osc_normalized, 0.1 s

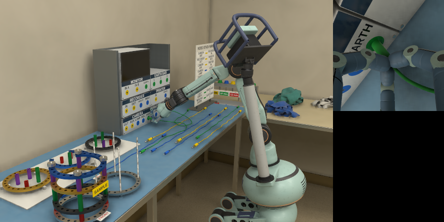R 596 121 33, 77 -5 -64, -64 -8 -76, 1, tips 0 -6 130, 9 3 133, -9 3 133. Base. Camera -364 1648 606, 47 -84 -28, -87 -49 0

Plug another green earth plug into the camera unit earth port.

[0.000, 0.000, 0.000, 0.000, 0.000, 0.000, 1.00, 0.000, 0.000, 0.000, 0.000, 0.000, 0.000, 0.000, 0.000, 0.000, 0.000, 0.000, 0.000]
